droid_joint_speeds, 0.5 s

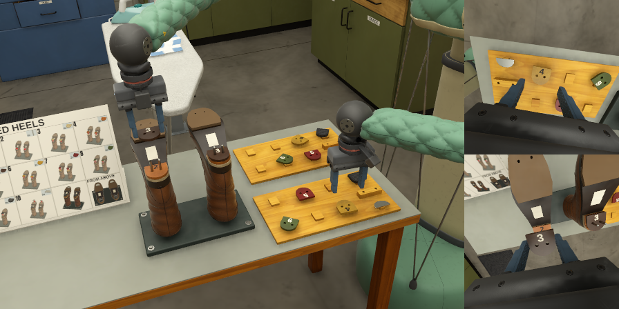R joints 77 27 -79 60 -102 88 -38, 1012 -220 339, 0 0 -100, -94 34 0, 52. L joints 46 33 -80 110 -130 87 138, 591 40 101, 0 0 -100, 90 -44 0, 66. Torso joints 884. Base. Camera 1376 657 886, -46 -68 -57, -80 60 -7

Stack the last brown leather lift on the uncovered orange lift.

[0.00, 0.00, 0.00, 0.00, 0.00, 0.00, 0.00, 0.63, -0.03, 0.00, -0.02, -0.03, -0.03, -0.04, -0.03, 0.40, 0.000, 0.000, 0.000, 0.002]
